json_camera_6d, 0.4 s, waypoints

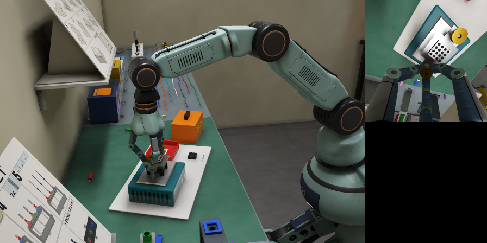R -92 104 1014, 3 91 42, 100 1 -9, 20, tips 0 -18 146, 16 10 146, -15 9 146. Base. Camera 1469, -4 -91 -42
{"arm": {"position": [-0.092, 0.104, 1.014], "rotation": [0.085, -0.425, 0.901, 0.996, 0.007, -0.091], "gripper": 0.020, "thumb": [0.000, -0.018, 0.146], "index": [0.016, 0.010, 0.146], "middle": [-0.015, 0.009, 0.146]}, "base": [0.000, 0.000, 0.000]}

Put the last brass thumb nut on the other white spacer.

{"arm": {"position": [-0.092, 0.111, 1.017], "rotation": [0.085, -0.425, 0.901, 0.996, 0.006, -0.091], "gripper": 0.006, "thumb": [0.000, -0.004, 0.139], "index": [-0.001, 0.000, 0.136], "middle": [0.002, -0.001, 0.136]}, "base": [0.000, 0.000, 0.000]}
